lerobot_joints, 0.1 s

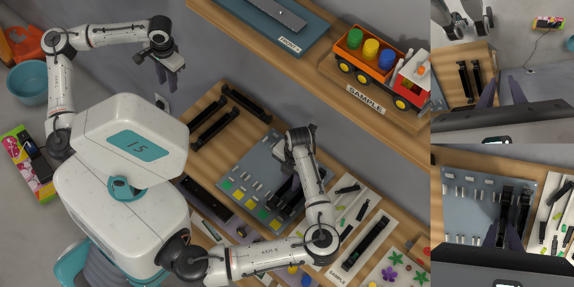R joints 96 41 -95 96 94 -89 53, 486 -195 30, 0 0 -100, 3 -100 0, 23. L joints 106 56 -89 104 103 -102 50, 439 276 131, 0 0 -100, -2 100 0, 36. Torso joints 246. Base. Camera -254 -656 1734, 35 37 -86, 70 -71 -2
{"right_j1.pos": 95.8, "right_j2.pos": 40.7, "right_j3.pos": -94.7, "right_j4.pos": 95.6, "right_j5.pos": 94.4, "right_j6.pos": -88.7, "right_j7.pos": 52.7, "right_grip.pos": 18, "left_j1.pos": 106.5, "left_j2.pos": 55.7, "left_j3.pos": -89.4, "left_j4.pos": 103.7, "left_j5.pos": 102.6, "left_j6.pos": -101.6, "left_j7.pos": 50.4, "left_grip.pos": 28, "t1.pos": 246.5, "forward.pos": 0.0, "left.pos": 0.0, "turn_left.pos": 0.0}

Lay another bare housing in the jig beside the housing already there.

{"right_j1.pos": 95.8, "right_j2.pos": 40.7, "right_j3.pos": -94.7, "right_j4.pos": 95.6, "right_j5.pos": 94.4, "right_j6.pos": -88.7, "right_j7.pos": 52.7, "right_grip.pos": 30, "left_j1.pos": 106.5, "left_j2.pos": 55.7, "left_j3.pos": -89.4, "left_j4.pos": 103.7, "left_j5.pos": 102.6, "left_j6.pos": -101.6, "left_j7.pos": 50.4, "left_grip.pos": 28, "t1.pos": 246.5, "forward.pos": -0.2, "left.pos": 0.0, "turn_left.pos": 0.0}
